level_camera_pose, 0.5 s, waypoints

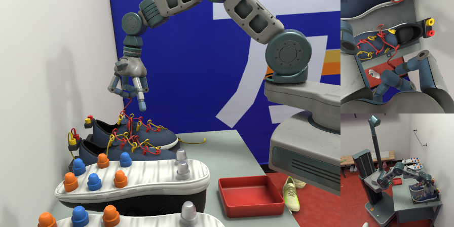R -169 269 889, -21 98 -3, -50 -8 86, 82, tips 0 -124 137, 7 0 129, 0 -23 98, -8 0 129. Base. Camera 433, -2 34 94, 100 7 0
R458567472479598497450492586082t500500500i500500500m500500500r500500500 B500500500

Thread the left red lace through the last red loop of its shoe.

R473552476481598503492496600082t500499499i493500494r506500495
